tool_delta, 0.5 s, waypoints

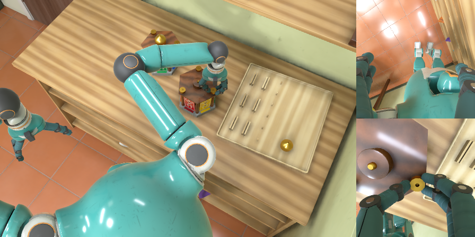R 99 1111 684, 0 100 0, 100 0 -3, 16, tips 0 -16 145, 12 17 146, -12 16 147. L -421 881 371, 0 100 0, 88 0 47, 126, tips 0 75 145, 12 -74 147, -12 -74 147. Base. Camera 1257, -3 89 45, 100 3 0

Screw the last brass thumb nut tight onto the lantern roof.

R501501500500500605485t500510496i500493497m500491497 L500500500 B500500500
